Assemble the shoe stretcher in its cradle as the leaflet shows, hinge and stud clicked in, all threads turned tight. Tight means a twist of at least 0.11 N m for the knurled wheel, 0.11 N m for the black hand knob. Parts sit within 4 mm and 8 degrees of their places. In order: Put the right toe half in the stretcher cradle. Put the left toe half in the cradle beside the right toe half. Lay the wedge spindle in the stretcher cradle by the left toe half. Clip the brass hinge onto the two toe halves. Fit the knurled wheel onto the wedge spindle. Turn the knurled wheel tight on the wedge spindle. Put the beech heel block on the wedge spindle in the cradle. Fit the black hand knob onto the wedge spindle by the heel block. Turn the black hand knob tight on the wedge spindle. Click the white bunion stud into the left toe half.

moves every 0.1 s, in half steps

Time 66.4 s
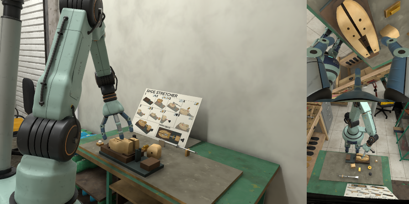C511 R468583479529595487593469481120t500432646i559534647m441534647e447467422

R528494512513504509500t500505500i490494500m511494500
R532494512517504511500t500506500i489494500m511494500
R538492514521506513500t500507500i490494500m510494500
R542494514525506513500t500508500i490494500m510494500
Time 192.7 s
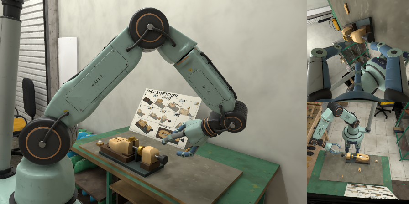C511 R522574441438558553481555418069t500457646i537521647m463521646e496483403

hold
hold
Rt500494502i505503501m495503502
Rt500485503i516509503m484509503
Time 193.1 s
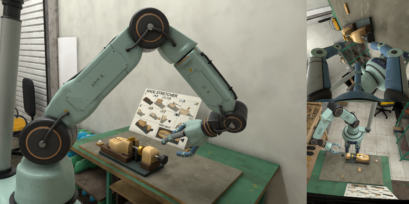C511 R522574441438557553481555419075t500454648i539523648m461523648e496483403

Rt500468502i526515502m473515502
Rt500470499i527515499m472516498
Rt500477497i520511497m480511497
Rt500489497
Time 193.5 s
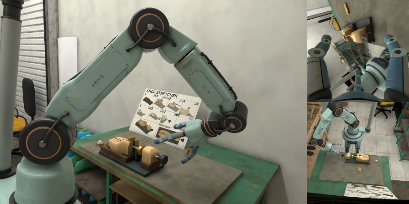C511 R522574441437557553481555419142t500421648i568539648m431540647e496483403

hold
hold
hold
R492498507499498497500t500506500i495498499m505497499
